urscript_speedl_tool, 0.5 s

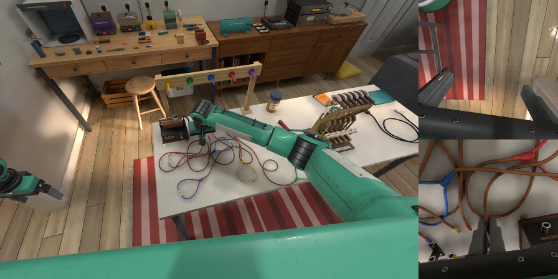R -36 649 520, -6 97 22, -98 -1 -21, 6. L -592 616 219, 0 100 0, -99 0 -10, 110. Base. Head -6 52. Camera 691, 0 79 61, 100 0 0

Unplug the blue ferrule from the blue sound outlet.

speedl(in_tool([0.050, 0.015, 0.045, 0.04, 0.26, 0.22]), a=5) # right
rq_move(255) # right
speedl(in_tool([0.000, 0.000, 0.000, 0.00, 0.00, 0.00]), a=5) # left
rq_move(0) # left
set_base([0.000, 0.000, 0.000])
set_head([0.00, 0.00])
